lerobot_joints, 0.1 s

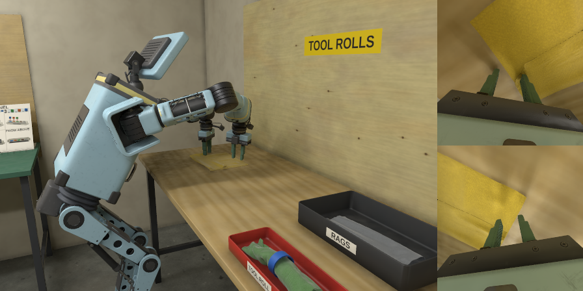R joints 140 20 -123 84 117 -61 17, 576 -98 49, 0 14 -99, 58 -81 -11, 34. L joints 114 36 -89 97 84 -88 14, 531 166 19, -1 -1 -100, -74 -67 1, 46. Torso joints 346. Base. Camera -194 -1521 501, 41 88 -24, 90 -43 -2
{"right_j1.pos": 139.7, "right_j2.pos": 20.3, "right_j3.pos": -122.7, "right_j4.pos": 83.9, "right_j5.pos": 116.6, "right_j6.pos": -60.8, "right_j7.pos": 16.8, "right_grip.pos": 30, "left_j1.pos": 114.0, "left_j2.pos": 35.8, "left_j3.pos": -88.7, "left_j4.pos": 97.4, "left_j5.pos": 84.2, "left_j6.pos": -87.7, "left_j7.pos": 13.6, "left_grip.pos": 42, "t1.pos": 346.4, "forward.pos": 0.0, "left.pos": 0.0, "turn_left.pos": 0.0}

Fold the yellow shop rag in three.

{"right_j1.pos": 138.4, "right_j2.pos": 16.3, "right_j3.pos": -122.7, "right_j4.pos": 78.5, "right_j5.pos": 115.7, "right_j6.pos": -64.0, "right_j7.pos": 12.6, "right_grip.pos": 33, "left_j1.pos": 114.3, "left_j2.pos": 36.0, "left_j3.pos": -89.0, "left_j4.pos": 94.9, "left_j5.pos": 84.5, "left_j6.pos": -87.2, "left_j7.pos": 10.9, "left_grip.pos": 42, "t1.pos": 346.9, "forward.pos": 0.0, "left.pos": 0.2, "turn_left.pos": 0.0}
